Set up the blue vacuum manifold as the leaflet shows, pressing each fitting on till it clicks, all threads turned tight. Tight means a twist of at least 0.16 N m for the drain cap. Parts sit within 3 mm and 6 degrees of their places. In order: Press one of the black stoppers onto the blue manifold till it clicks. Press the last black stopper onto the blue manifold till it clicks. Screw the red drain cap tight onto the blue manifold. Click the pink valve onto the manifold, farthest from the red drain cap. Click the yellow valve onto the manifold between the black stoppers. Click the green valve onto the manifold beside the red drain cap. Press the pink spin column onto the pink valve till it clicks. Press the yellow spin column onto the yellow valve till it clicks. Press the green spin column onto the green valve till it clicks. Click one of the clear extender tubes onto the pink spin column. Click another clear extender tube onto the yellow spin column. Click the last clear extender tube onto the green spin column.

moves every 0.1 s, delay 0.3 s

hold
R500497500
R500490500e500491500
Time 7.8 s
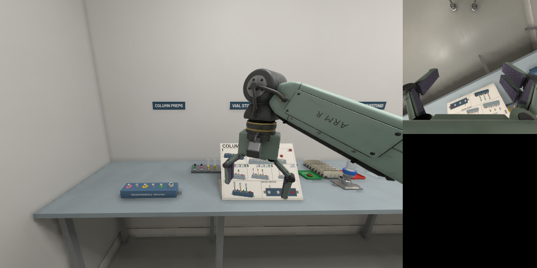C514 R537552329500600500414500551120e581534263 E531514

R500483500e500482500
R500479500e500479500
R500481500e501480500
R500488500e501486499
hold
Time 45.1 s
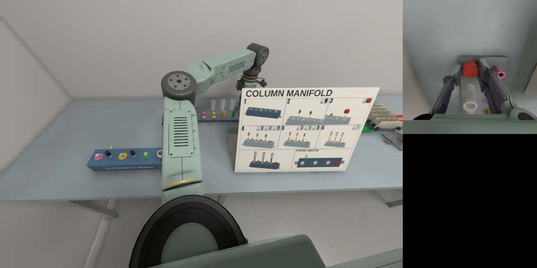C550 R556611396500600500502500400035e487555338 E490550

hold
hold
hold
hold
hold
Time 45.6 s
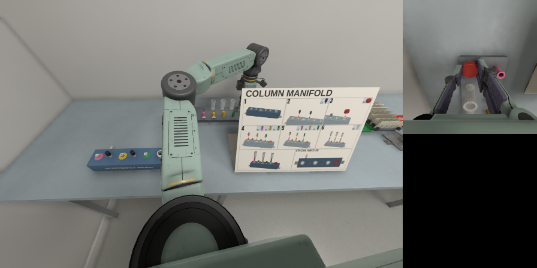C550 R556611396500600500502500400030e487555338 E490550

R500492500
R499482499500498500500
R497469497500489500500
R492462493500478500500
R482465485500468500500
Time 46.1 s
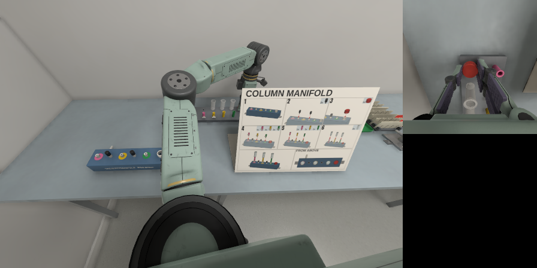C550 R556609396500600500502500400030e487555338 E490550

R472473476500461500500
R464485470500458500500e455483481
R461494467499458500500e452494481
R459498466499457500500e451495477
R458500465499456500500e452501477
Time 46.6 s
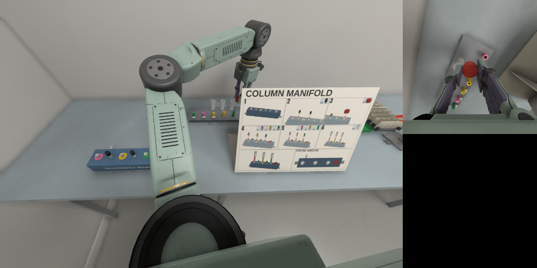C550 R546592388500600501553501415030e479544333 E490550

R459500466499457500500e456501474
R459501466499456500500e457503471
R460501466498458500500e461503470
R459501466499457500500e463497464
R459501466499457500500e463503463
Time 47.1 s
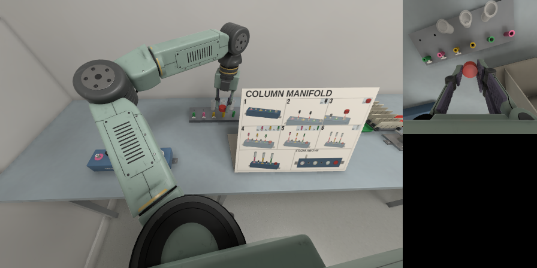C550 R524591370500600502598501481030e452541320 E490550

R459500465499457500500e465505461
R459500466499457500500e469499455
R459500466499457500500
R459500465499456500500e474501449
R459500465499457500500e477506449
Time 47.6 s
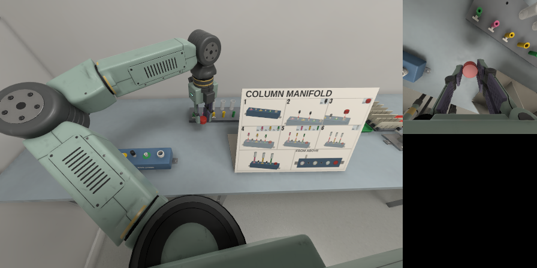C550 R502592351500600501581500558030e432543300 E490550

R459501466499457500500e481502443
R460501466499457500500e489496440
R461501467499458500500e494494439
R464502470499463500500
R474505478499474500500
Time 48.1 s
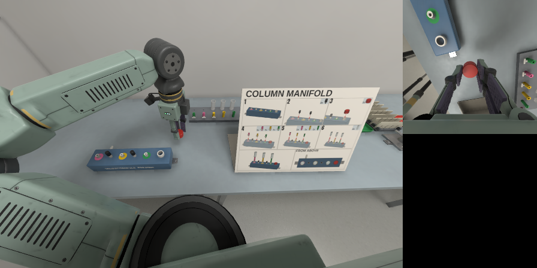C550 R482591334500600501521499598030e419542270 E490550

R483508486500484500500
R492513494500493501500
R498515499
R500510501
hold
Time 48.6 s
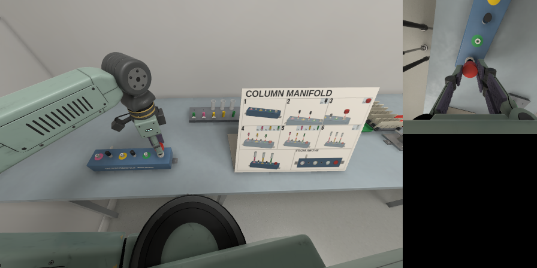C550 R465594320500600500462500593030e417541244 E490550

hold
hold
R500501500500500499500
R500502499
R500504499
R500505500
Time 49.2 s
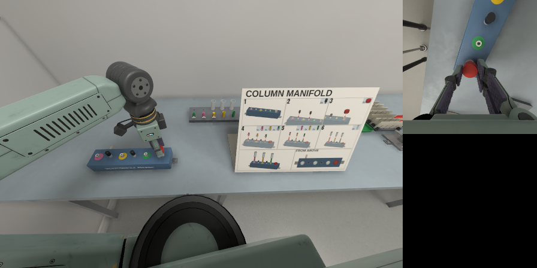C550 R465598320499600500462500593030e417542244 E490550

R500505500
R500505500
R500506500
R500506500
R500500500
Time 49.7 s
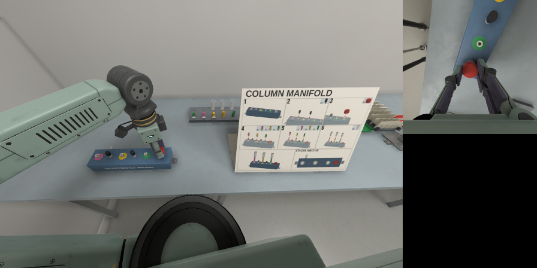C550 R465600320500600500462500593030e416543244 E490550

hold
hold
hold
hold
hold
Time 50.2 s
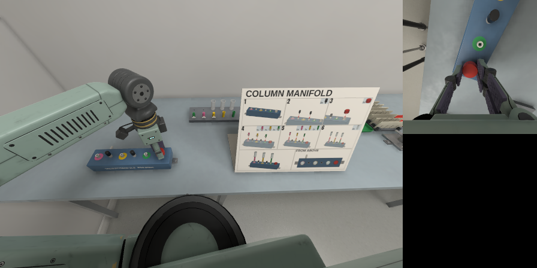C550 R465601320500600500462500592030e416543244 E490550

R500500500500502500500
R500501500500512500500
R500501500500524500500
R500501500500539500500
R500501500500551500500
R500501500500556500500
R500501500500556500500e496515506
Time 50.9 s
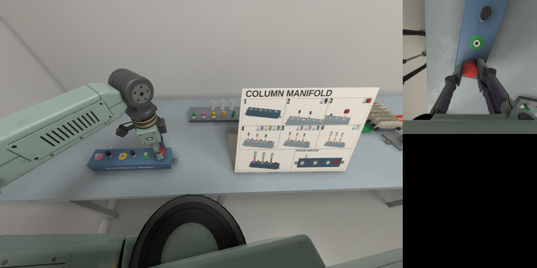C550 R465601320500600500480500598030e415546245 E490550

R500501500500556500500e499504502
R500501500500556500500e500502502
R500501500500556500500e501498500
R500501500500557500500e500503502
R500501500500557500500e500501501
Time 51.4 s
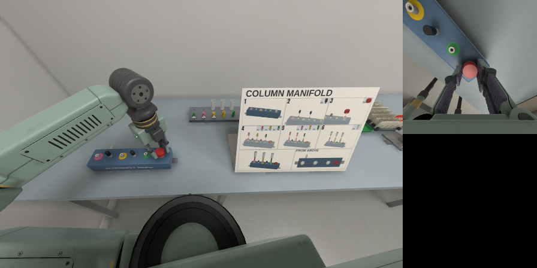C550 R465601320500600500572500569030e412555248 E490550

R500501500500556500500e500501501
R500501500500556500500e500500499
R500501500500558500500e501499500
R500501500500557500500e499503500
R500501500500557500500e500500500
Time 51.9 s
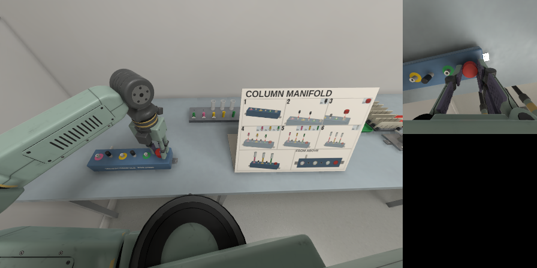C550 R465602320500600500598500481030e412556248 E490550

R500501500500557500500e500502501
R500501500500556500500e500501500
R500501500500557500500e500500499
R500501500500557500500e500501501
R500501500500557500500e500500500
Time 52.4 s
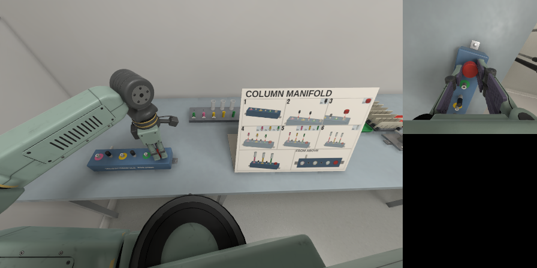C550 R465602320500600500531500405030e412556248 E490550

R500501500500557500500e499504501
R500501500500556500500e500500500
R500501500500557500500e500501500
R500501500500557500500e500501501
R500501500500553500500
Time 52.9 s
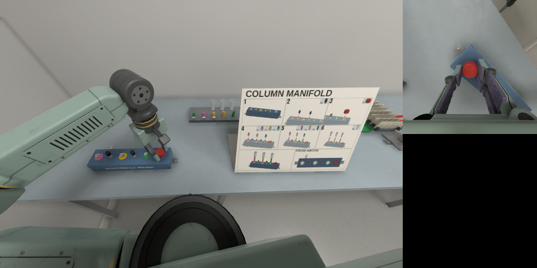C550 R465602320500600500425500434030e412556249 E490550

R500501500500533500500e498510505
R500501500500511500500
hold
hold
R500501500500500500512
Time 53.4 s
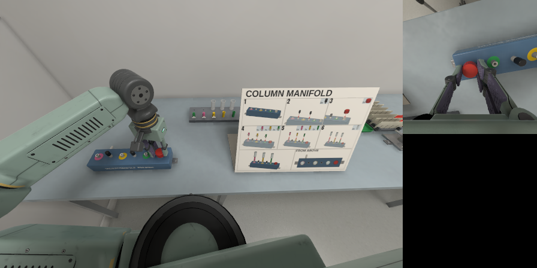C550 R465602320500600500402500520030e411559250 E490550

hold
hold
hold
hold
hold
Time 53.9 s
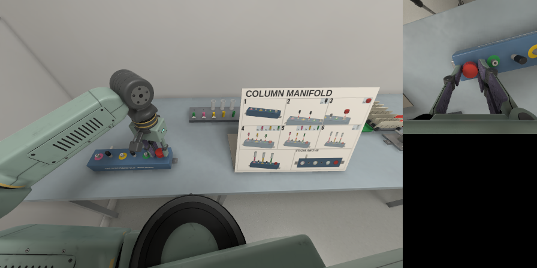C550 R465602320500600500403500522034e411559249 E490550

R500500500500487500500
R500499501500465500500
R500499500500451500500e507474490
R500500500500446500500
R500500500500447500500
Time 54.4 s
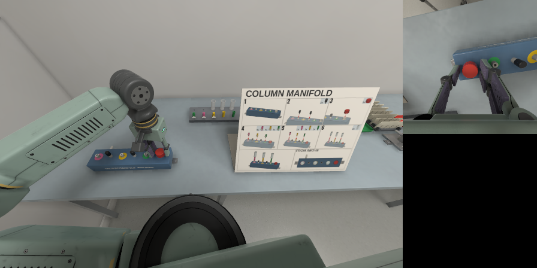C550 R465602320500600500400500507042e411558249 E490550

R500500500500447500500e506484494
R500500500500445500500e504490496
R500500500501446500500e501499499
R499499500500447500500e500500500
R500500500500446500500e501498500
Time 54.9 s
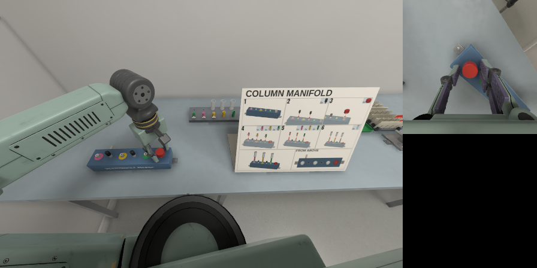C550 R465602320500600500442500419042e415545245 E490550

R500500500500446500500e500500500
R500500500500445500500e498504501
R500500500500445500500e499502501
R500500500500445500500e499502501
R500500500500445500500e501497499
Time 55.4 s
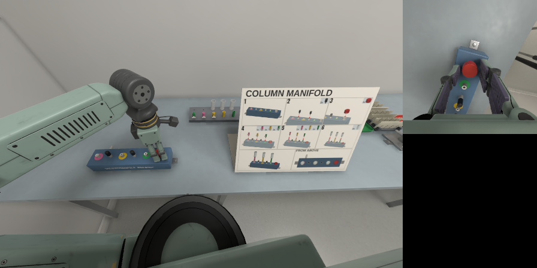C550 R465602320500600500538500408042e416544244 E490550

R500500500500445500500e501499500
R500500500500445501500e500500500
R500500500500446501500e501498500
R500500500500445500500e500500500
R500500500500445500500e498503500
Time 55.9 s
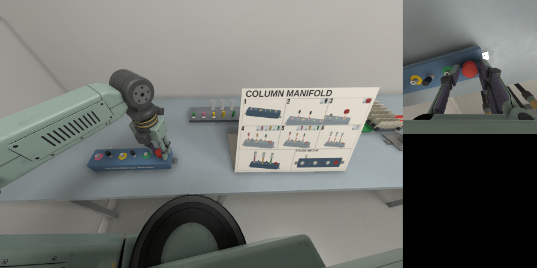C550 R465602320500600500599500486042e415545244 E490550

R500500500500446500500e499501500
R500500500500445500500e499502500
R500500500500445500500e501498499
R500500500500445500500e500501500
R500500500500446500500e500500500
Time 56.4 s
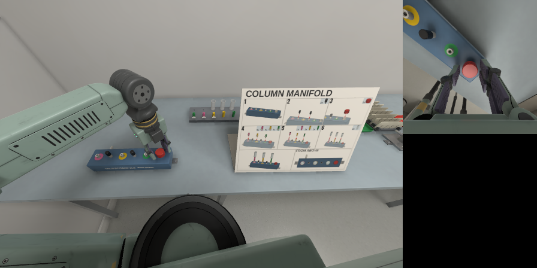C550 R465602320500600500571500570042e415545245 E490550

R500500500500445500500e501498499
R500500500500458500477
R500500500500481500500
R500500500500495500500
hold
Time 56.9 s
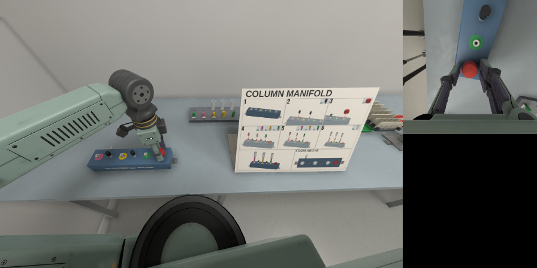C550 R465602320501600500468500595042e416544244 E490550

hold
hold
hold
R500500500
hold
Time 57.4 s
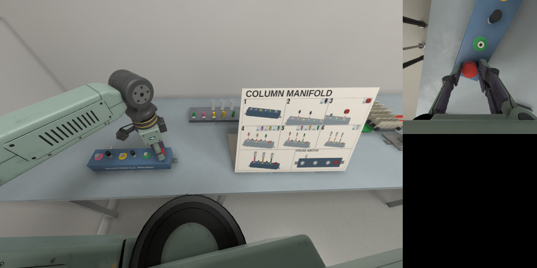C550 R465602320501600500459500591034e416542243 E490550

hold
hold
hold
R500500500500506500500
R500500500500518500500
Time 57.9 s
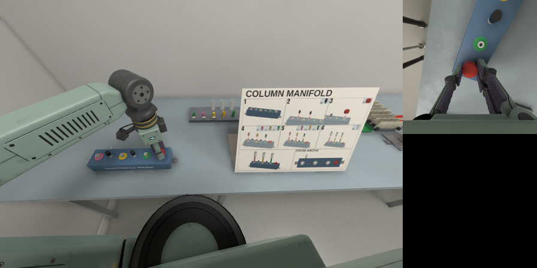C550 R465602320501600500459500591030e416542243 E490550

R500500500500533500500e492520507
R500500500500547500500
R500500500500554500500
R500500500500557500500e493523509
R500500500500557500500e497511505
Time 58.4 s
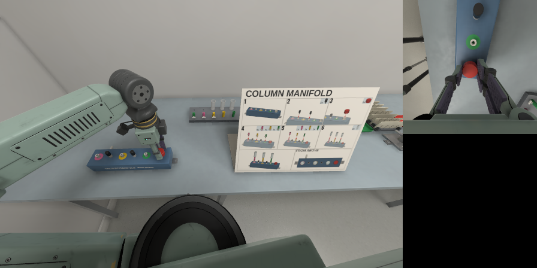C550 R465602320500600499495501600030e415547245 E490550

R500500500500557500500e500498499
R500500500500557500500e500499499
R500500500500557500500e500500499
R500500500500558500500e500500499
R500500500500559500500e499503501
